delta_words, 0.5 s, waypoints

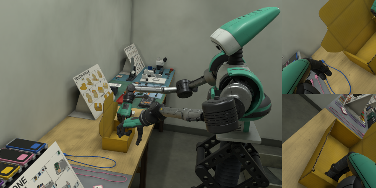R -45 698 1390, 0 100 1, -23 0 -97, 3, tips 14 35 123, 23 52 125, 6 54 125, -10 43 55, -22 42 51. L -19 589 1057, -16 98 8, 87 18 -45, 71, tips 15 -4 124, 24 -90 125, 6 -90 125, -10 -40 66, -21 -39 60. Base. Camera 1540, 2 33 94, 100 -6 0

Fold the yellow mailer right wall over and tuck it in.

R right 0 tipaway 0 open 3t500497500i500502500m500502500r499500500l500500500 L right 0t500500500i500500500m501499500r500499499l500500500 B500500500
